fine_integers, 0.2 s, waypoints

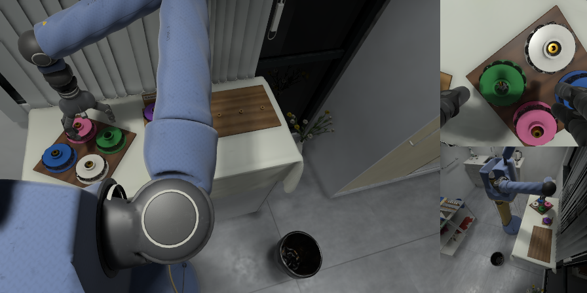R 575 70 1084, -3 -4 -100, -38 92 -2, 113, tips 0 -71 177, 15 65 178, -15 64 178. Base. Camera -48 -267 1908, 50 -14 -86, -16 -99 7
57461,7021,108368,6015,-30484,477,11275,0,-7087,17683,1517,6454,17843,-1517,6421,17830,0,0,0

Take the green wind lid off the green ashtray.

61368,5638,105085,5939,-30134,722,8465,0,-5759,17679,1517,4688,17840,-1517,4555,17828,-2,0,-2
